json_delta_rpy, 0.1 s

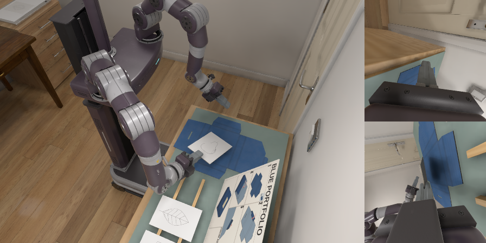R 459 -225 95, 36 88 -32, -10 -30 -95, 2. L 488 98 72, 79 -1 -62, 62 -2 79, 0. Base. Camera 623 -752 1012, -25 57 -79, 93 38 -2

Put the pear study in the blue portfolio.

{"right": {"position": {"x": 10.5, "y": 13.4, "z": -1.0}, "rotation": {"roll": -0.5, "pitch": 0.3, "yaw": 4.1}, "grip": 0.00}}
